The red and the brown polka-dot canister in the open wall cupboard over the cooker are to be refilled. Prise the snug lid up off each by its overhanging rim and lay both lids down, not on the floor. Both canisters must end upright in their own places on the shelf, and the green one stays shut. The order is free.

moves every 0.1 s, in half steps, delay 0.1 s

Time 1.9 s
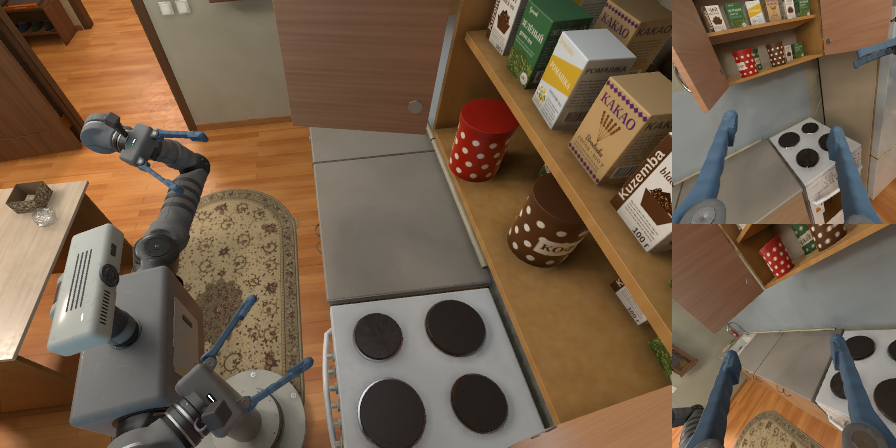C553 R467654305560520577567541438124e467695204 L406652405593509465464539415124e370715469

hold
R501500479497500497500 L510494510500506503500
R501500448497500493500 L525486524502516506500
R505500411494500487500 L540478540503526510500
R507500388490498482500 L550472552504532512500
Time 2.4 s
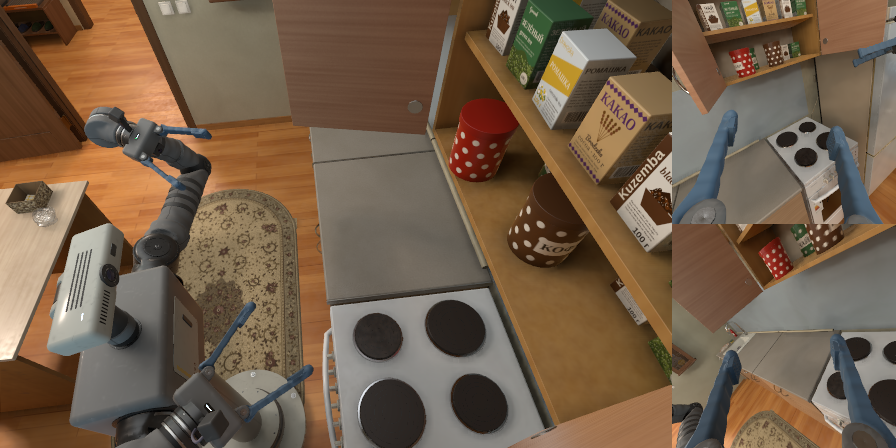C553 R467654299561519577568539437124e465696201 L409651408591512460459539418124e370716468

R512500379488498476500e423584421 L556470560506536513500
R521500377486498470500e435594442 L557472564507538512500
R531504389485498466500e459598469 L560474567506540511500
R544506408484496461500 L560478570505542509500e491462502
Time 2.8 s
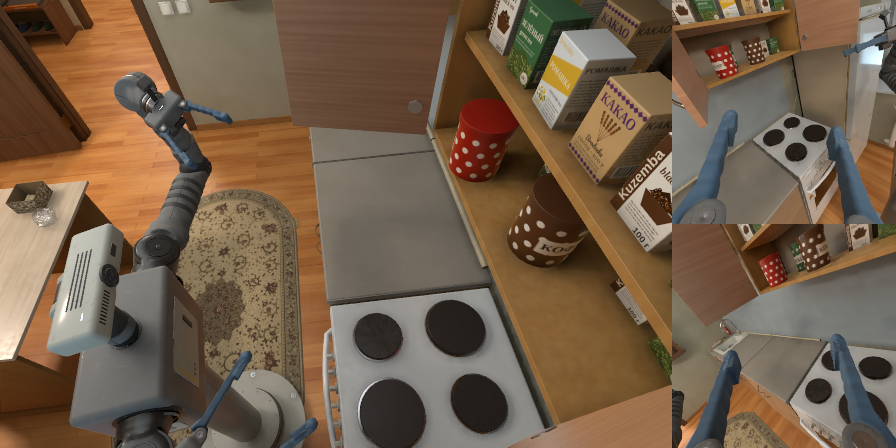C553 R469654279562515577574524437124e453711188 L418646418578520441438537431124e370716469

R552510437486496457500 L559484573503542507500e508456501
R562512465486498455500 L559490576504542505500e534452498
R566516493488500453500 L557498577503542503500
R568520514491500454500 L557508577498544501500
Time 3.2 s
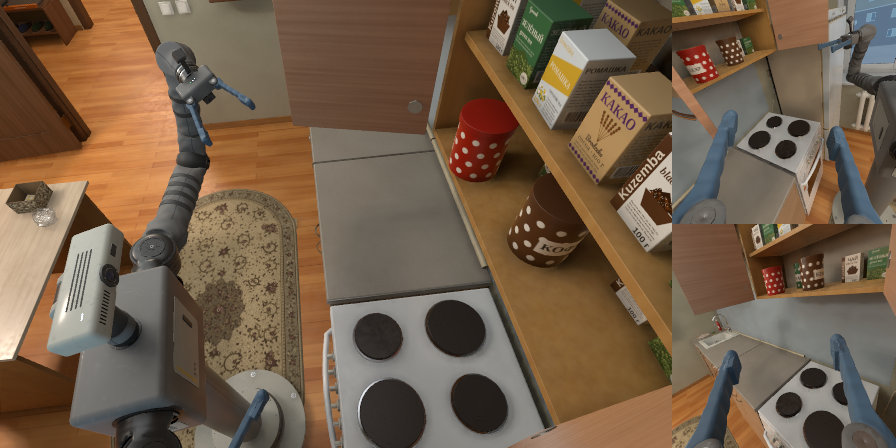C553 R478655268562505578578499438124e452728189 L428643431559526424421536451124e371708469

R568524530493500454500 L553520575493542501500
R567530541496500454500 L552534574489542499500
R566534549499500452500 L548550569483538498500
R564540554502502452500 L548566562476532496500
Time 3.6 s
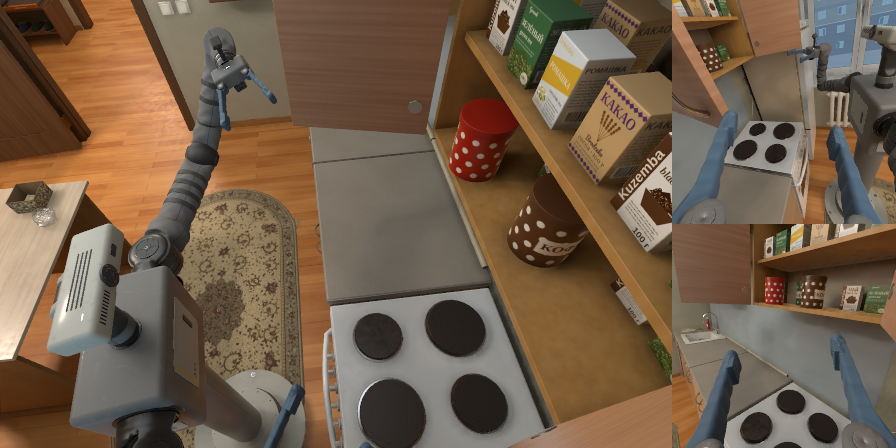C553 R490660274561491579575474439124e455743197 L437647444537522410410534471124e381702467

R562546558503502453500e495626602 L546580550468524495500
R560550562506504454500 L543590534461514496500
R561554569509504454500 L544594519459506497500
R559558576513504456500 L544590503458496498500e445600506
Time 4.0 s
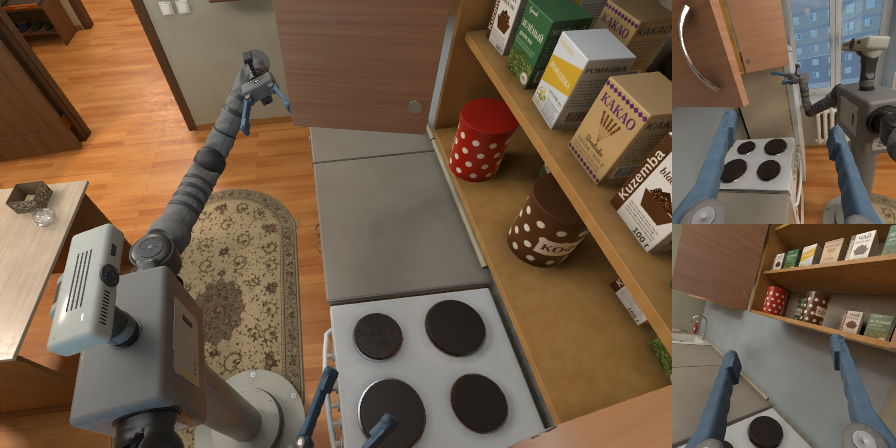C553 R501667284556472578564456437124e455764214 L445661452525502403408532477124e385709467

R560558583516504459500 L546578491458490498500e421582505
R560556593518502462500 L552568478458482498500
R562550602519502466500 L558556470459478500500
R563544609521500472500 L566548464460474499500
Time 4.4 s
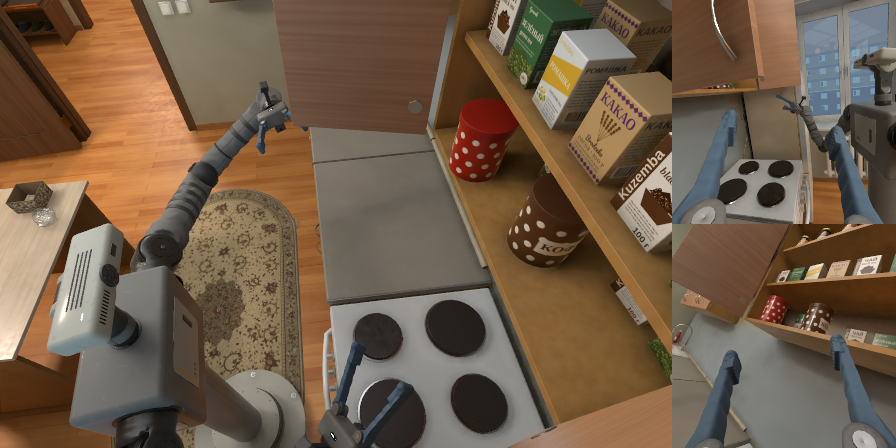C553 R511677298548452573551447432124e448783236 L453674450531478407410526464124e374724467

R562536614522496480500e488526621 L572540459465470498500
R562530617521494485500e499510625 L580532453466468497500
R562522620521490488500e507496629 L585522449471464496500
R560516621522488492500e510484633 L588514444473462496500e490556482
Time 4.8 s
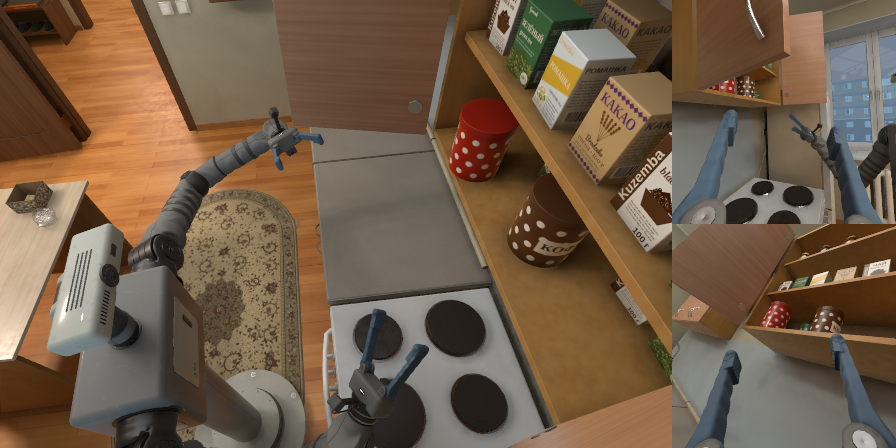C553 R522683318539437567546451426124e445789257 L466681442545459420418518445124e364733466

R560512621522484498500e515470635 L591504441477460498500e505556481
R560506621521482501500 L595496436480460498500e525560480
R562504620521478506500 L598484433483458498500e544558477
R561500616522472511500 L598474430487458500500e560546479
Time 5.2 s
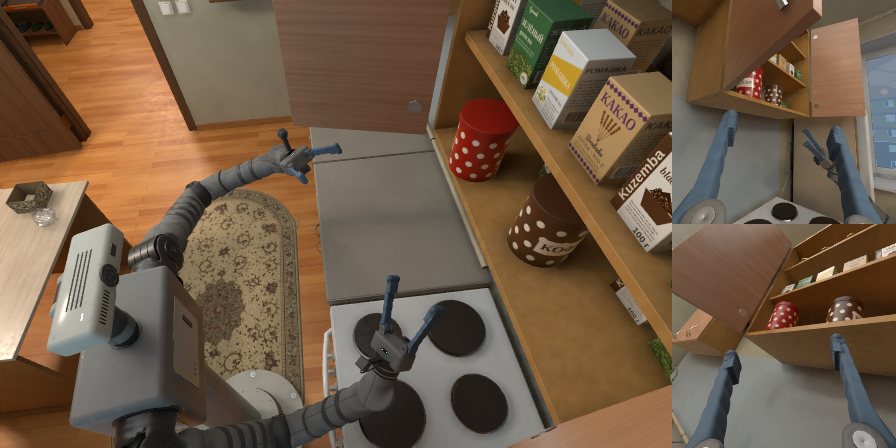C553 R533685339531427561553460425124e447784280 L482682432560449438433511426124e365743463

R557498605521468516500e537436573 L597464429491458505500
R555496590521466519500e544438544 L597454429496458508500
R551494575519466523500e541444528 L594444429499460511500
R544492560516464526500 L591434431501462514500
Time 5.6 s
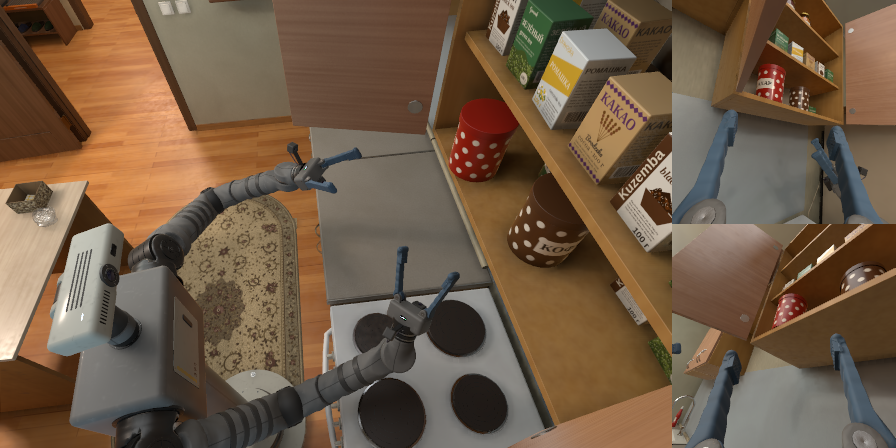C553 R542684357526422556569475433124e453773296 L499676420574448457453505412124e376749460

R536488548511464527500e535456508 L586428435501464517500
R529486538510464528500e531466500 L579422438502466522500e593378512
R521482532508466529500e524474498 L574420442505468525500e595368503
R511478530508468532500e514484499 L571418445507470531500e598362490
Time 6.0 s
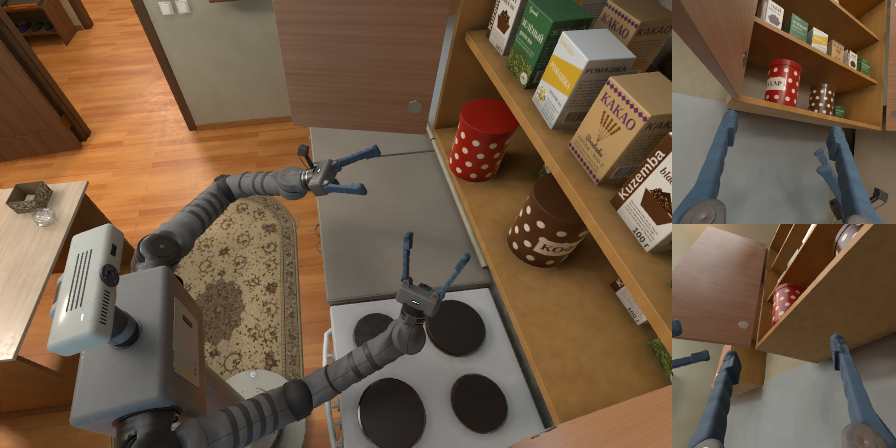C553 R548682366526421556585492448124e459765299 L514664409586456474472501404124e392735462

R500470526508468532500 L568414447507472533500
R491466520506470536500 L564408448506474536500
R482460520505470537500 L558404450506478539500
R473454517503474539500 L552404453506480539500
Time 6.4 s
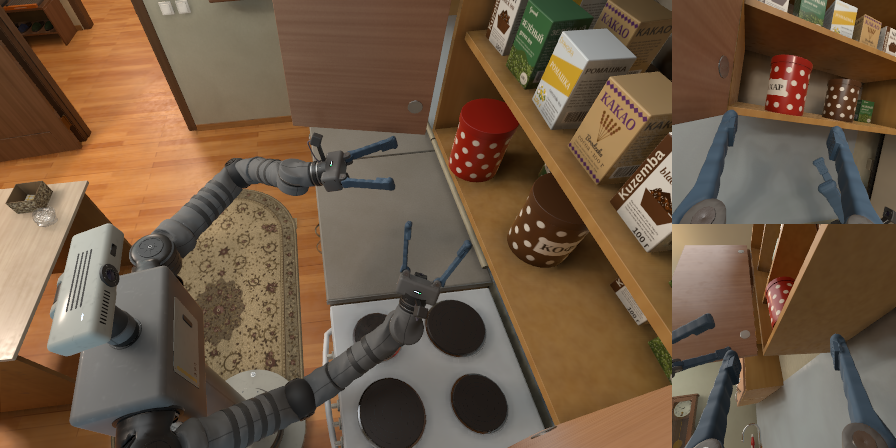C553 R548677370531424557593512466124e461763298 L526650401596474488488499401124e409713458

R467452517503476536500 L543408457505482537500
R465454513504482533500 L537416463504486533500
R471466508503488526500 L526432471503490526500
R481482505 L515456483503494516500
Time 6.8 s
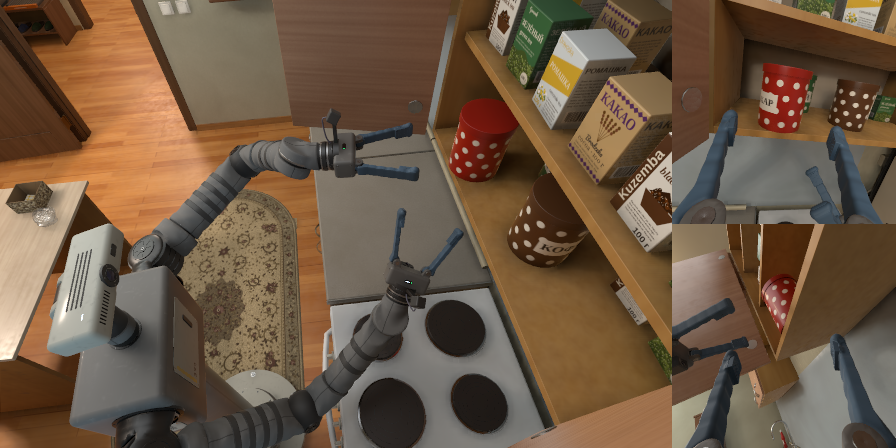C553 R543669373538430560592532479124e465763291 L534637394600495497497499400124e422691447

R491494502501496507500
hold
hold
R502500499
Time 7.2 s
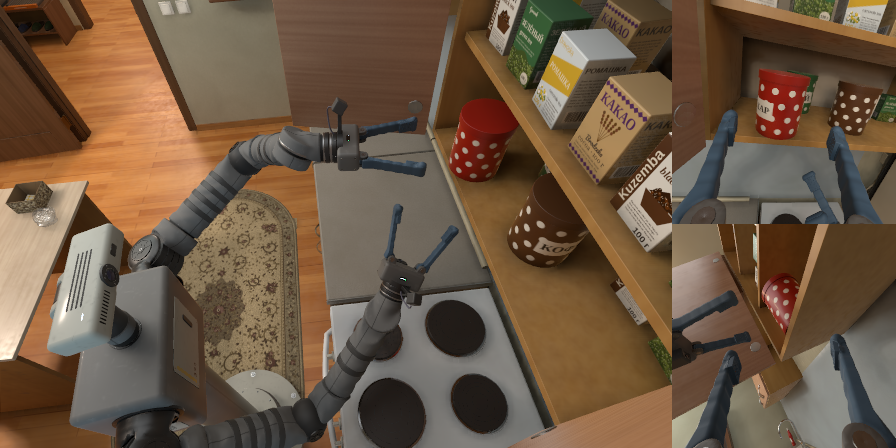C553 R541668373540432561591537481124e468762286 L535633393600500499499500400124e425683442

hold
L501498502
L514500501500498500500
L531502503
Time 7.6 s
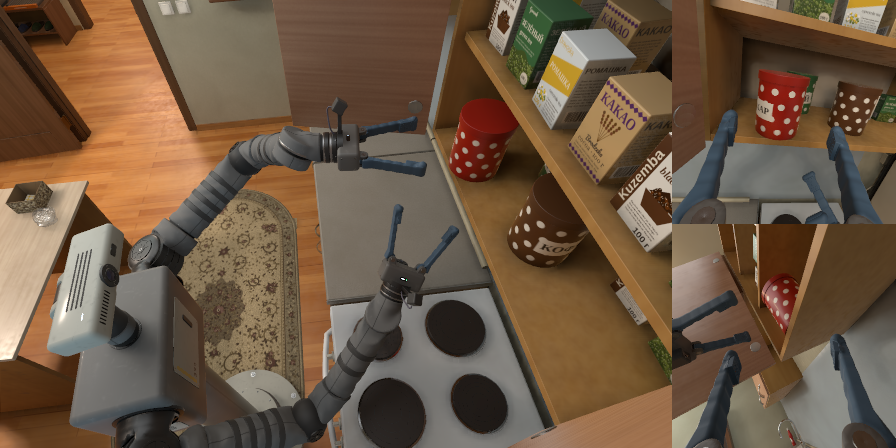C553 R541668373540432561591537481124e468762286 L535632393600500499499500400124e425683442

L558504505
L575506506500498500500
L583506507500496500500
L582504506
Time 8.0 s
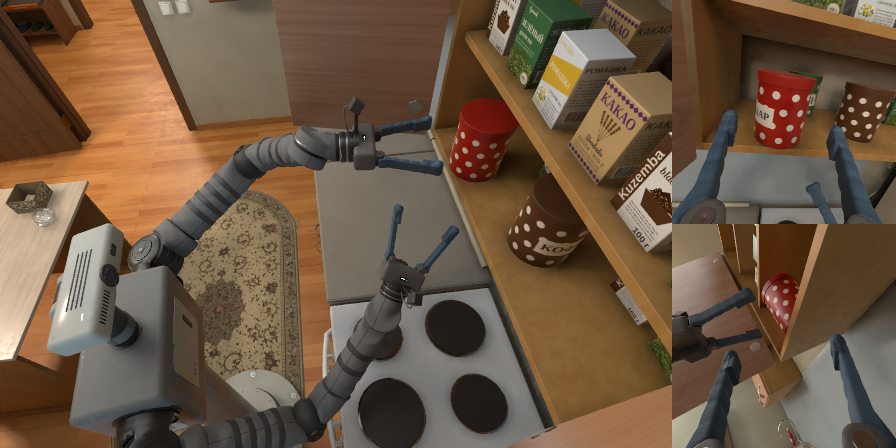C553 R541668373540432561591537481124e468762286 L545633394600501501501500400124e429683438

L578502504
L571500504
L562500501
L554498500
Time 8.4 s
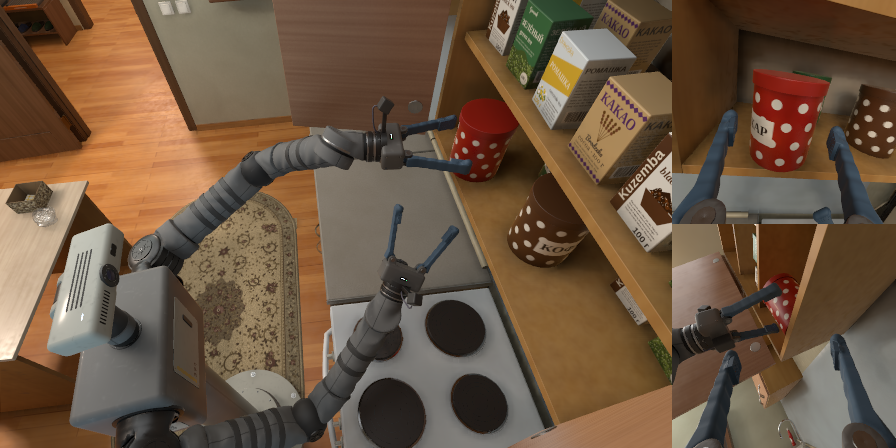C553 R541668373540432561591537481124e468762286 L559634395600501502502500400124e435682430

L545498502
L538498502
L530500502
L524500501
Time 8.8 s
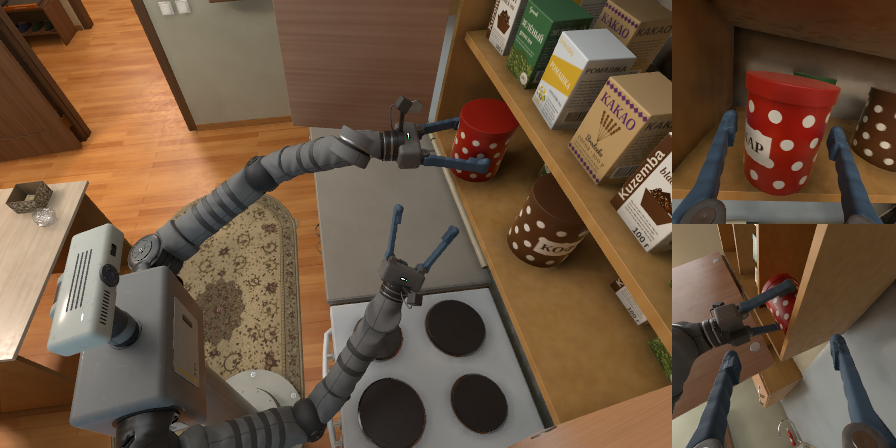C553 R541668373540432561591537481124e468762286 L566633395600501502502500400124e439681424

L516500500
hold
hold
L499500498499500498460
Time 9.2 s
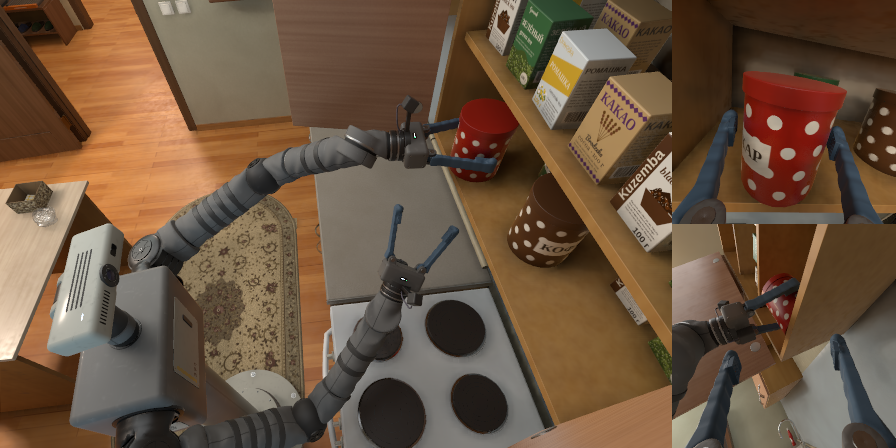C553 R541668373540432561591537481124e468762286 L569633395600500502502500400124e441681421

L499500498499500498460
L500500500500500500460
L500500500500500500460
L500500500500500500490
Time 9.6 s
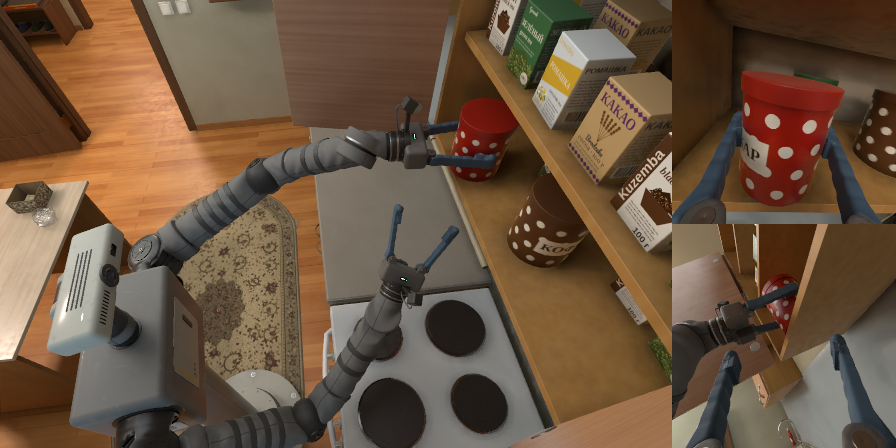C553 R541668373540432561591537481124e468762286 L569633395600500502502500400101e441681421

L500500500500500500490
L500498500500500500490
L500492500
L500482500
L500470500
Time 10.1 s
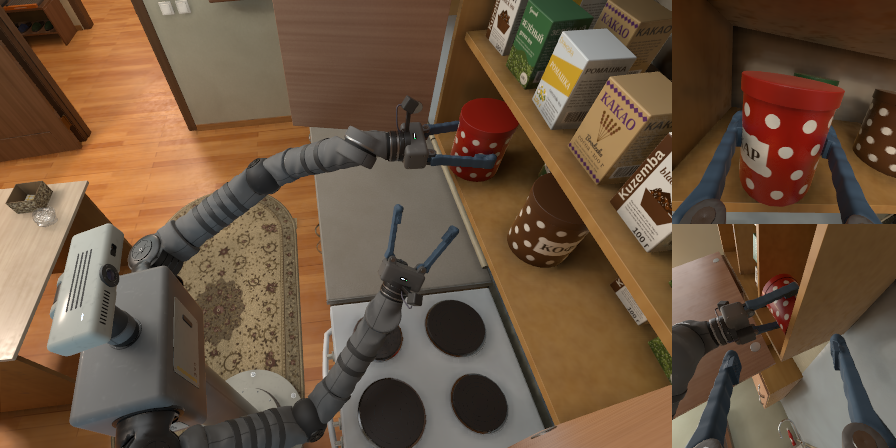C553 R541668373540432561591537481124e468762286 L569633395600500502502500400101e441681421

L499464498
L500470500
hold
hold
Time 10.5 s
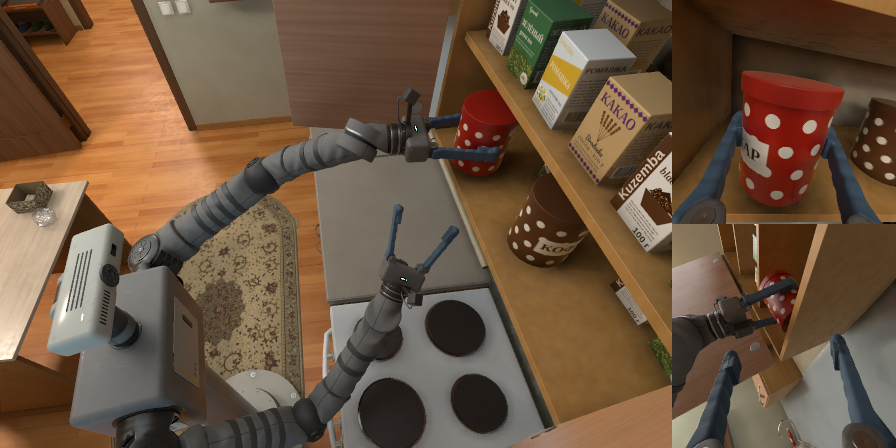C553 R541668373540432561591537481124e468762286 L569628395600500502502500400101e441677418

hold
R502512496497504505500 L489500499
R502522490492508509500 L474500500
R501536486484516515500 L458498498
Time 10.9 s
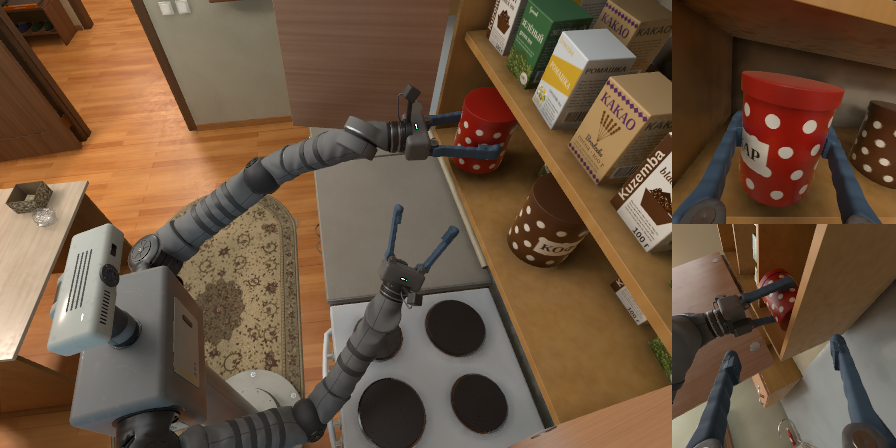C553 R542668373541432561591537481124e468762285 L569627395600500502502500400101e441677418

R500546487478520518500 L444498501
R498552491471524518500 L429498501
R496552498465524518500 L414496503501502502500
R491544505460524514500 L400494507500504503500
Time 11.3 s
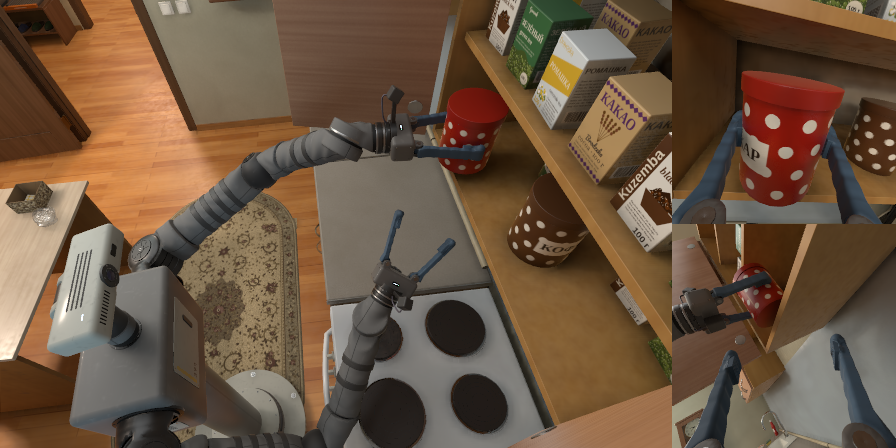C553 R541675371553443563584543467124e476755266 L560627395600499502502500400101e437679426

R485536507458520511500 L394494509
R479528509455516511500 L399500512498504501500
R475520510454512509500 L410512514
R471514508452510511500 L423528516
